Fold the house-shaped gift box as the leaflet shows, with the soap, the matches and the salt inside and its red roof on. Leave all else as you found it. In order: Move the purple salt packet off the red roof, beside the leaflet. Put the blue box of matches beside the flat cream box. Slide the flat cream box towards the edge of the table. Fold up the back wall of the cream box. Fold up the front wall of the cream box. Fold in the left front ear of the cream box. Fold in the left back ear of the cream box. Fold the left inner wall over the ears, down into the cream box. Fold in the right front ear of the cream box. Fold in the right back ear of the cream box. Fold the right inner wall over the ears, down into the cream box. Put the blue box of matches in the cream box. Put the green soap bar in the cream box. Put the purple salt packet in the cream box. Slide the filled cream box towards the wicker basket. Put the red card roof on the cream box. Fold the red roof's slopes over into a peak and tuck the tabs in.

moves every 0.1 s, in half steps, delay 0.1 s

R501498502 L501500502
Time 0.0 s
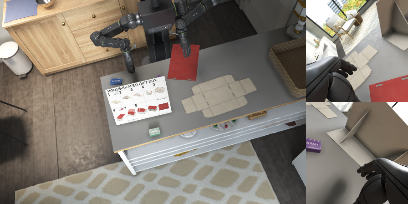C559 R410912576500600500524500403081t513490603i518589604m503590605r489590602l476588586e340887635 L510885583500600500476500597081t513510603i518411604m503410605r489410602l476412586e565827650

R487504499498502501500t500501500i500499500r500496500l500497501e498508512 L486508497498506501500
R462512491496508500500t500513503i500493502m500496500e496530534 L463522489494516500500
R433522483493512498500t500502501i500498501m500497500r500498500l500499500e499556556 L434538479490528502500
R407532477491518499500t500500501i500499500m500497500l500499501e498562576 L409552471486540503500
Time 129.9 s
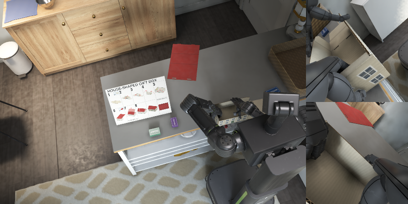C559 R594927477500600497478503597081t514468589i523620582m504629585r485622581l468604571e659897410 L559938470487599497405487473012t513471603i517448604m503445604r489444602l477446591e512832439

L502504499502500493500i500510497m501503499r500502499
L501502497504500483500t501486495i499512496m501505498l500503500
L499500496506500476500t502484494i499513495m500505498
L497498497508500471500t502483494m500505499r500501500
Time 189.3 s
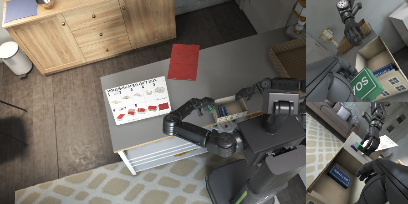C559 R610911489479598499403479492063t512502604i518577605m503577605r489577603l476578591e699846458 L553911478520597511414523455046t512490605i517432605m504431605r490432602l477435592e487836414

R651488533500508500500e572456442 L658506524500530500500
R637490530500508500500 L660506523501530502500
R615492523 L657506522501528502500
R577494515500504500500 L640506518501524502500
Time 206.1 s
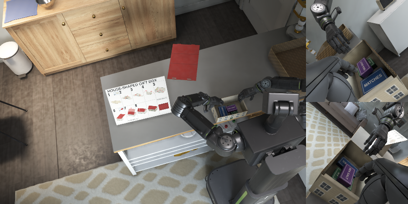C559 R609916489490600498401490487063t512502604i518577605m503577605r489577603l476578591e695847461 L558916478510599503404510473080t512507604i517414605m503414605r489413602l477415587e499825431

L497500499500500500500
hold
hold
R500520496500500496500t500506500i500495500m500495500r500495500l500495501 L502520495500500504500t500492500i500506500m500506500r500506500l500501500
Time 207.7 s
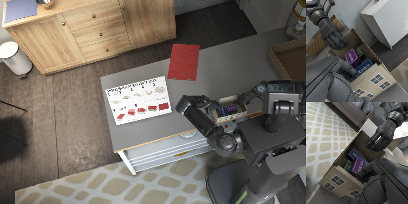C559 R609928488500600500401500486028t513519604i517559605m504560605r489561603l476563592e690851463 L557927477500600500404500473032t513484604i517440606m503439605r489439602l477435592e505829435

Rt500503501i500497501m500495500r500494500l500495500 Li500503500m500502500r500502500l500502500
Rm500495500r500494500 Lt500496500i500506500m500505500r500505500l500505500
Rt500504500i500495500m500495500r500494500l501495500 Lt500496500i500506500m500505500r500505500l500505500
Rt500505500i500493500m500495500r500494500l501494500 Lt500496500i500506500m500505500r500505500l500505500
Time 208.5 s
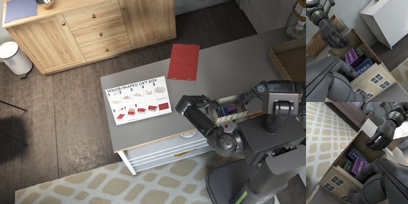C559 R609928488500600500401500486010t513528605i517549606m503550606r489551603l477552592e690852463 L557927477500600500404500473014t513476604i517450606m503448605r489448602l477446592e505829435

Rt500504499i500496498m500498499r500499500l500498499 Lt500495500m500501500l500505500
Rt501510496i500492496m500497498r500499500l501497499 Lt500495500l500506500
Rt502517493i499490495m500495497r500498499 Lt500495500l501500500
Rt502518493i499489495r501497499 Lt500496499i500503499m500503499r500501500l501503499
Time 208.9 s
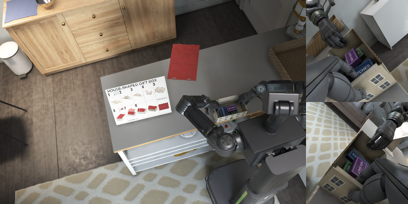C559 R609928488500600500401500486006t513529605i518547607m503549605r489550602l476550592e690852463 L557927477500600500404500473008t513471605i517451605m503450606r490448602l476450592e505829435

Rt502518493i499488495m501494498 Lt501490496i500506498m500505498r500502499l501504499
Rr500498499 Lt501484493i500510496m500507497l500503499
Lt502483493r500502499l500503499
Li499509497l500504499
Ll501503499
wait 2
R505500502 L500502500
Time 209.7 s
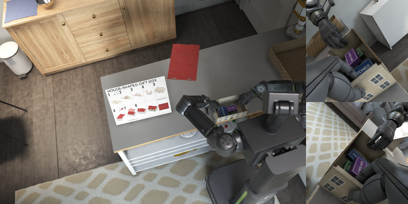C559 R609928488500600500401500486005t513530604i518547606m504548605r489550602l477549592e690852463 L557927477500600500404500474005t513469604i517452605m503451605r490449602l477450592e505829435

R520500513500498500500 L518502508500496500500
R537500528500496500500 L537502518500492500500
R552502540500492500500 L553502526500490500500
R560502547500492500500e512486497 L561502530500490500500
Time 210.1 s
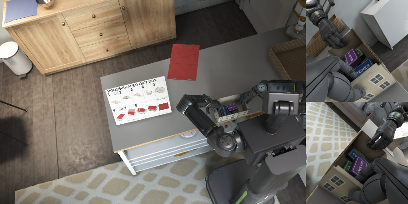C559 R612928491500600500401500484005t513530604i518547606m504548605r489550602l477550592e691851462 L561927479500600500404500471005t513469604i517452605m503451605r490449602l477450592e509829437

R563502550500492500500 L566502532502490499500
R564500552500492500500 L566502532502488499500
R565500550500490500500 L566502532502488499500l499502499
R565500550500490500500 L566502532500488500500
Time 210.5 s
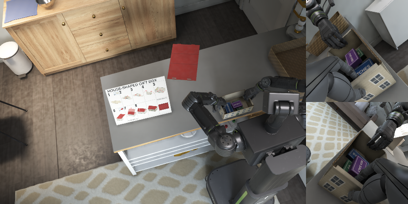C559 R620928497500600500402500480005t513530604i518547606m504548605r489550602l477549592e692851462 L570927483500600500406500467005t513469604i517452605m503451605r490449602l477450592e515830440

R563500550500490500500 L566502532500488500500
R563500550500492500500 L566502532500488500500
R563500550500492500500 L566502530502488499500
R562500548499492498500 L566502530502488499500
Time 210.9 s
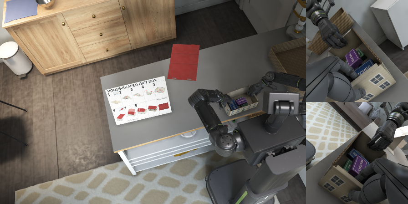C559 R630928505499600500403499474005t513530604i518547606m504548605r489550602l477549592e691851462 L580927489500600499407500462005t513469604i517452605m503451605r490449602l476450592e524830444

R562502548501490497500 L566502530502488499500
R563502550501490497500 L566502530502488499500e562502514
R563502550502490499500 L566502530500490500500e560506511
R560500549500492500500 L563502529500490500500e557508508
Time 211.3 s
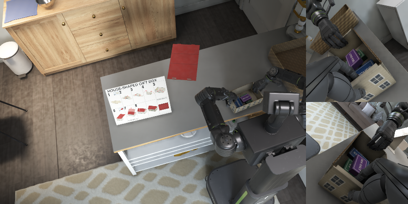C559 R639928513500600500405500469005t513530604i518547606m504548605r489550602l477550592e689852463 L590927493500600500410500457005t513469604i517452605m503451605r490449602l476449592e534831447

R546500535r501499500l501496499 L547500522
hold
R514502507501500497500 L510502504502496499500
L502502499t502485494l501502500
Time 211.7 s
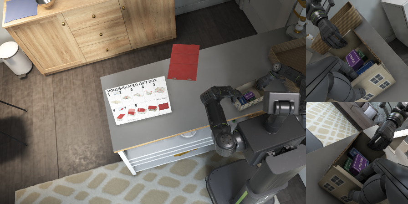C559 R645928518499600499406499466005t513530604i518547606m504548606r490550602l477550592e684853465 L597927497500600499411500455005t513469604i517452605m503451605r490449602l476449592e541833448

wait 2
Rt502513495i499490496m500496498l501497499 Lt501488496i500507497m501505498r500501500
R501500502t500504499i500497499m500499500r500499500l500499500 L497502499t500496499i500502499m500502499l500501500
Rt500499500i500501500m500501500r500501500l500501500 L497502499500500500500t500501500i500499500m500499500r500499500l500499500
R501498502500502500500t500499500i500501500m500501500r500502500l500501500 L496500501t500501500i500499500m500499500l500498500
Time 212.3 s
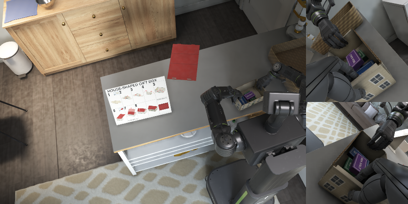C559 R646928518500600500406500466006t513530604i518548606m504549606r490550602l477550592e684852466 L598927497500600500411500454006t512470604i517451605m503450606r490449602l476449592e541833448

R500490500t500498500i500501500m500501500r500502500l500502500 Lt500502500i500498500m500498500r500498500l500498500e494496500
R500476500500502504500t500498500i500502500m500502500r500502500l500502500 L498498501t500502500i500498500m500498500r500497500l500498500
R500450500496500510500t500494500i500506499m500505499r500505500l500505500 L497484499501500497500t500506500i500495500m500495500r500494500l500494500
R501424502494502517500t500489500i499512498m500510499r500509500l500510499e528464500 L499466498504500494500t500511500i500490500m500490499r500490500l500490500e470474501
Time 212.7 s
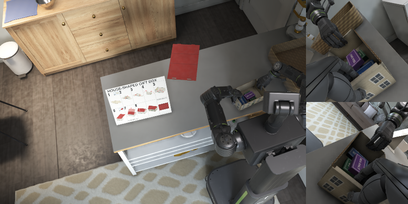C559 R646926519499600500406499466011t513527604i518551606m504552606r490553602l477553593e685852466 L598927498500600500411500454012t512472604i517448605m503447606r490446602l477446592e541834448

R497412508492512518500t500485500i499515499m500514499r500515500l500511500 L497430497507500486500t500516500i500485500m500486499r500489500l499486500e445454498
R494414517491524516500t500483500i500516500m500516500l499517499 L497400497510500481500t500518500i500483500m500484500r500485500l500484499e426442493
R488420524492534512500t500484500i500515500m500515500r500516500l500516499 L497388497509500479500t500519500i500483500m500483500r500482500l500484498e430430491
R488426529490540508500t500490500r500510500 L497396497509500484500t500518500i500483500m500483500r500483500l501485496
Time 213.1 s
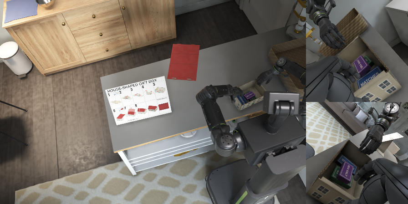C559 R646913521490599496404490473046t513510605i518569605m504569605r490568602l477570592e689847465 L597917498506600504412507454047t512490605i517430606m503430605r490430602l476428592e535829448

R487428531491544506500l500504499 L499428496t500518499i500486500m500483500r500483499l500487494
R487430533491546506500i500501500r500501500 Li500491499r500490499
R485432534493546505500 Li500494499r500494500
R485432534493544505500
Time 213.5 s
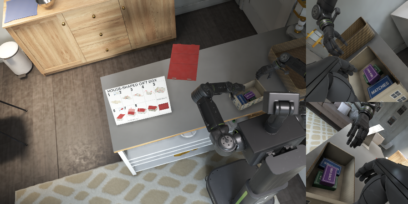C559 R644903525486599494401486495060t513503605i518576605m504576605r490576602l477577591e693843464 L598906497512599507412513454081t512510603i517413605m503411606r490411602l477415587e528821447

R484432534493544505500
R485432534491544506500
R485430534491546506500
R487432533491546506500
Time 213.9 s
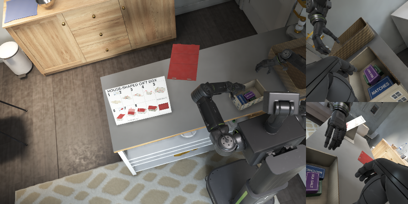C559 R641892531483598494403484519060t513503605i518576605m504576605r490576603l477577591e696839464 L597906497512599506412514454081t512511603i517413605m503411606r490410602l477415587e528821446

R485430534493546505500e513460499
R485432532493544505500
R485432532493544505500
R487434531494542507500
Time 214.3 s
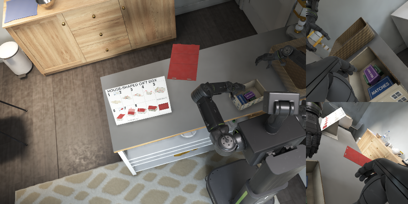C559 R639880537478597494412483545060t513503605i518576605m504576605r490576603l477577591e698833463 L598906497512599506412514454081t512511603i517413605m503411606r490410602l477415587e528821446

R490452523495532504500
hold
R495488504
R497496499
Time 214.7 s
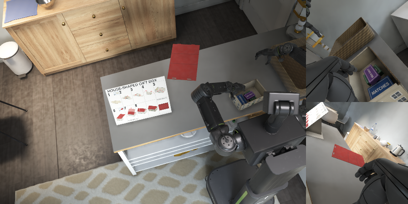C559 R638875540476597495419483556060t513503605i518576605m504576605r490576603l477577591e699831463 L597906497512599506412514454081t512511603i517413605m503411606r490410602l477415587e528821446

hold
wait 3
L500496504503498497500
L498484522509494490500
L494466550519484482500
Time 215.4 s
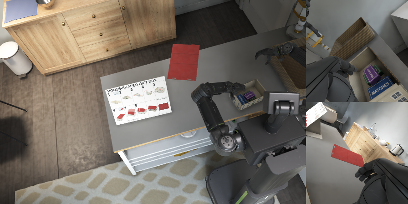C559 R638874540476597495419483557060t513503605i518576605m504576605r490576603l477577591e699831463 L598905498512599507412514454081t512511603i517413605m503411606r490410602l477415587e528821446

L477444584530470473500
L448426619540452471500e449522479
L398416646546432475500e435532472
L336420655544414485500e425536463
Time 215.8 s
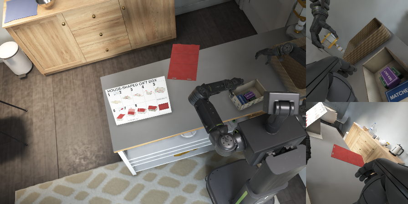C559 R638874540476597495419483557060t513503605i518576605m504576605r490576603l477577591e699831463 L596898508521596521420529447081t512511603i517413605m503411606r490410602l477415587e523824445

L268438643530402501500e414544450
L211470608510396513500e411548443
L178504556485398523500e410544435
L177534499462410524500e414542431
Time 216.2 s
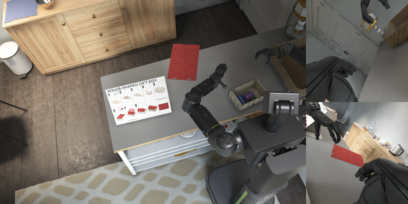C559 R638874540476597495419483557060t513503605i518576605m504576605r490576603l477577591e699831463 L561887534505588546457544421081t512511603i517413605m503411606r490410602l477415587e508833436

L204552447443430520500e421534430
L249558414436450512500e432530432
L303554399437470503500e443522439
L357542404447484495500e456516449
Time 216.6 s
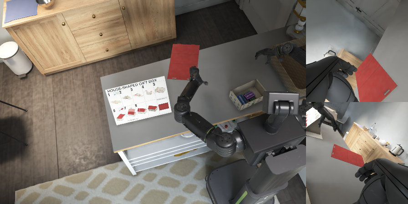C559 R637874540476597495419483557060t513503605i518576605m504576605r490576603l477577591e699831463 L521893529484596524486522404081t512511603i517413605m503411606r490410602l477415587e499838428

L404528422461492494500e468508463
L445516449476498494500
L474508472
hold
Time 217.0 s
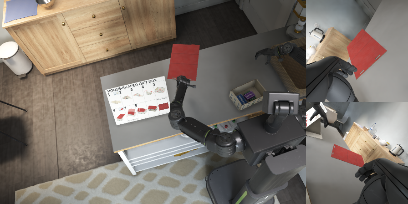C559 R637874540476597495419483557060t513503605i518576605m504576605r490576603l477577591e699831463 L502898515486599499493498400081t512511603i517413605m503411606r490410602l477415587e492840420

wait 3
L499502498
hold
hold
B502504495
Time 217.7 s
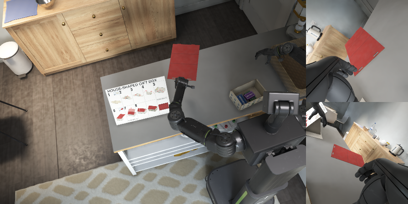C559 R637874540476597495419483557060t513503605i518576605m504576605r490576603l477577591e699831463 L501898515486599498492497400081t512511603i517413605m503411606r490410602l477415587e492840420

B508514481
B516528462
B524539446
B528546437
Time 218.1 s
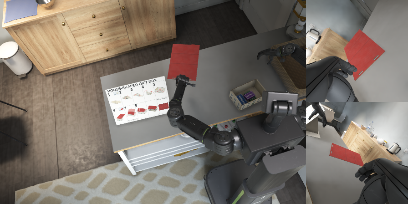C559 R641874539475597497423482561060t513503605i518576605m504576605r490576603l477577591e697831460 L504898521485599499487497401081t512511603i517413605m503411606r490410602l477415587e489840427

B529548434
B527544438
B522535450
B514523467
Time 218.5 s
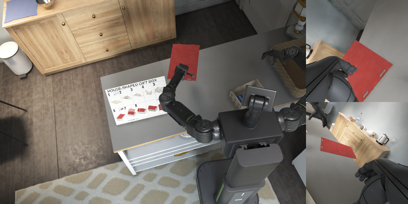C559 R648874536476597501436483575060t513503605i518576605m504576605r490576603l477577591e689831446 L510899545486599501468497405081t512511603i517413605m503411606r490410602l477415587e479840458

hold
hold
hold
hold
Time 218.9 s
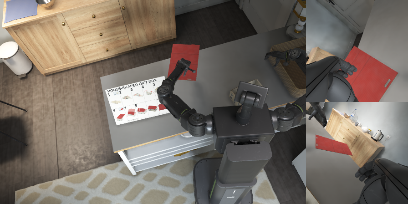C559 R651874535476597502439483577060t513503605i518576605m504576605r490576603l477577591e688831444 L513898549486599502464497407081t512511603i517413605m503411606r490410602l477415587e478840461

hold
hold
hold
hold
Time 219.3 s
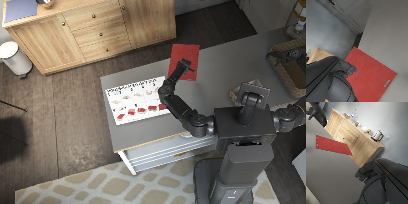C559 R651874535476597502439483577060t513503605i518576605m504576605r490576603l477577591e688831444 L513899550486599502464497407081t512511603i517413605m503411606r490410602l477415587e478840461

hold
hold
hold
hold
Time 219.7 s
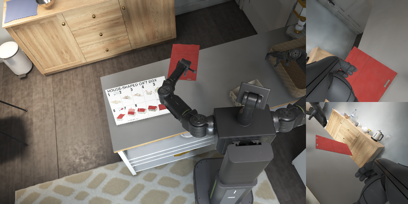C559 R651874535476597502439483577060t513503605i518576605m504576605r490576603l477577591e688831444 L513898549486599502464497407081t512511603i517413605m503411606r490410602l477415587e478840461

hold
hold
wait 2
R499510498e497504503 L499510498e501504502
R499522498e497518503 L499524498e501518502
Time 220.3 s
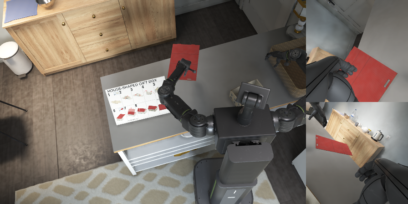C559 R651874535476597502439483577060t513503605i518576605m504576605r490576603l477577591e688831444 L513898550486599502464497407081t512511603i517413605m503411606r490410602l477415587e478840461

R499540498e497536503 L499542498e501536502
R499558498e497552503 L499558498e503550501
R499570498e497558503 L499570498e503558503
R499572498e497562503 L499572498e503560503
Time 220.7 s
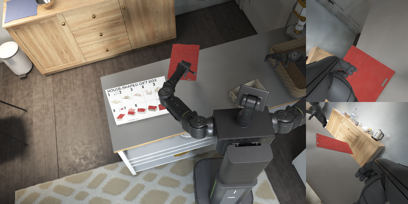C559 R651880535476597502439483577060t513503605i518576605m504576605r490576603l477577591e688835444 L513904550486599502464497407081t512511603i517413605m503411606r490410602l477415587e478845461

R499570498e497562503 L499572498e503562503
R499566496e497560503 L499566496e501560502
R499562496e497558503 L499562496e501556502
R497558499e497554503 L499558498e501552502
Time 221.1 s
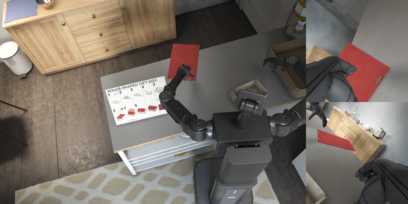C559 R651892535476597502439483577060t513503605i518576605m504576605r490576603l477577591e688847444 L513916549486599502464497407081t512511603i517413605m503411606r490410602l477415587e478857461

R499556498e498554505 L499558498e501552502
R497558499e498554505 L499558498e501554504
R499558498e499556503 L499560498e501554502
R499554498e499554503 L499554498e499552503
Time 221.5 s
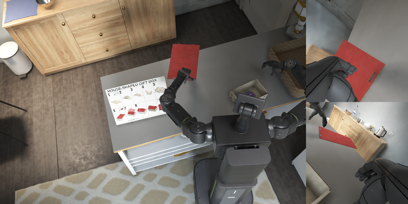C559 R651899535476597502439483577060t513503605i518576605m504576605r490576603l477577591e688854444 L513924549486599502464497407081t512511603i517413605m503411606r490410602l477415587e478864461

R499542498e499546503 L499544498e499544503
Le499528503
hold
hold
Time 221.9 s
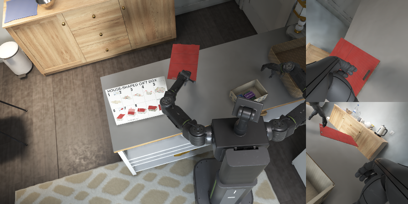C559 R651905535476597502439483577060t513503605i518576605m504576605r490576603l477577591e688862444 L513930550486599502464497407081t512511603i517413605m503411606r490410602l477415587e478871461

R499504496
hold
hold
hold
hold
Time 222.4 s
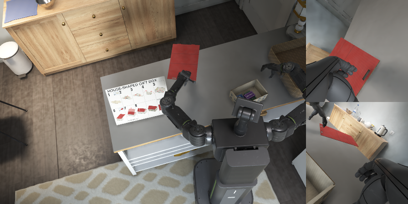C559 R651906535476597502439483577060t513503605i518576605m504576605r490576603l477577591e688862444 L513930550486599502464497407081t512511603i517413605m503411606r490410602l477415587e478872461

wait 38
L503514501496510512500
L506526504492520523500
L509536505488528530500
L509540505488528530500
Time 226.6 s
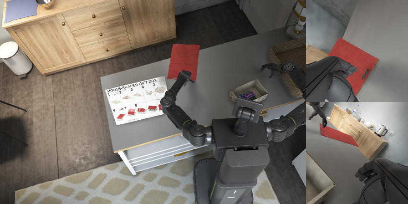C559 R651906535476597502439483577060t513503605i518576605m504576605r490576603l477577591e688863444 L513931550482598501461494408081t512511603i517413605m503411606r490410602l477415587e480872462

L505540502492520523500
L504536500497512514500
L501526497
L499516498
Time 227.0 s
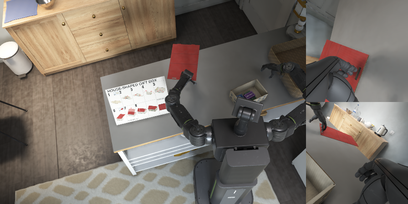C559 R651906535476597502439483577060t513503605i518576605m504576605r490576603l477577591e688863444 L514938551468595499452483414081t512511603i517413605m503411606r490410602l477415587e487874466

hold
hold
hold
Li501497499
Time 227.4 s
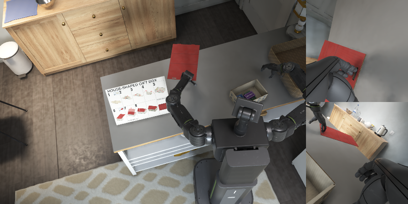C559 R651906535476597502439483577060t513503605i518576605m504576605r490576603l477577591e688863444 L514939551468595500451483414081t512511603i517413605m503411606r490410602l477415587e487874466

hold
hold
L502504495498500501500i501498499
L507504491
L526504483497498499500
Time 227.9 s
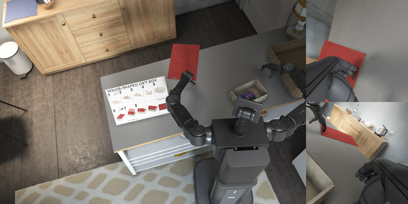C559 R651906535476597502439483577060t513503605i518576605m504576605r490576603l477577591e688863444 L514939551468595500451483414081t512511603i517410604m503411605r490410602l477415587e487874466

L547504473
L566504465i501498499m502500500
L576504459
L582504457498498501500m502499500
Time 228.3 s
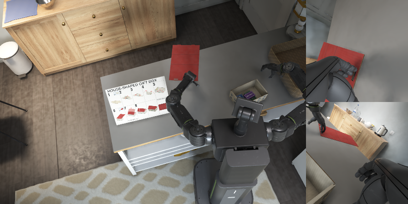C559 R651906535476597502439483577060t513503605i518576605m504576605r490576603l477577591e688863444 L520939548468595499452483414081t512511603i518412605m502411605r490410602l477414587e487875465

L584504456e520494512
L586504457i501497499
L586504457
L586504457m502498499
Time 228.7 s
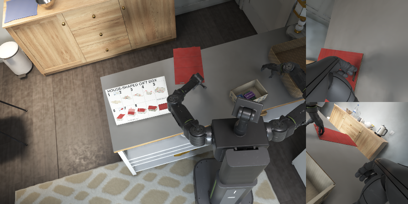C559 R651906535476597502439483577060t513503605i518576605m504576605r490576603l477577591e688862444 L532939542468595499453483413081t512511603i518412604m503411605r490410602l477414587e489875466

L586504455i500498499
L586504455498498501500
L587504455m501499500
L586504455i501499499
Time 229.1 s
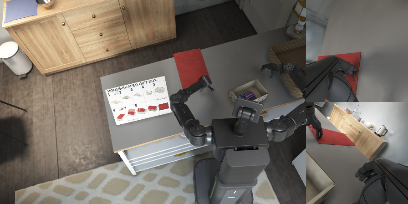C559 R651906535476597502439483577060t513503605i518576605m504576605r490576603l477577591e688863444 L547939535468595498453483413081t512511603i517410604m504410604r490410602l477414587e495876468

L586504455e546502514
L586504455499498498500m500498501e549500515
L584504458i501499499m500498501
L566504465
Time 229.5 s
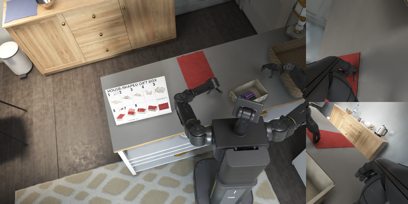C559 R651906535476597502439483577060t513503605i518576605m504576605r490576603l477577591e688863444 L558939530468595498454483413081t512511603i517411604m504411605r490410602l477413587e500877470

hold
L518506486498500501500
R497500499
Li502497498m501500500
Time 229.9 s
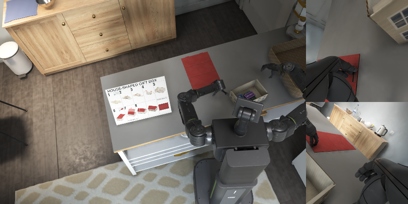C559 R652906535476597502439483577060t513503605i518576605m504576605r490576603l477577591e688863444 L566939526468595498455483412081t512511603i517412605m503409605r490410602l477413586e504878471

hold
Li502496498m502501500
Li502496498
Li502496498
L499504498i502495498m501502500
Li502495497m501502500
Li502495497
Ri500501500 Li502495497
Rt500497500i499504500m500490497r500495499l500499500 Li503494497
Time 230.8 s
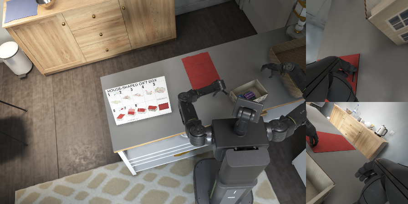C559 R651906535476597502439483577060t513503605i518576605m504576605r490576603l477577591e688863444 L566939526468595498455483412081t512511603i517411604m504410605r490410602l476413586e505878471

Rt500493500i497508500m500471485r500479493l501488502
Rt500489499i496511499m501465470r501462475l505465494 Li502494497
Rt500490499i496509499m501476466r502465463l506457474
Rm501489477r502481466l503472460 Li502495497m500501501
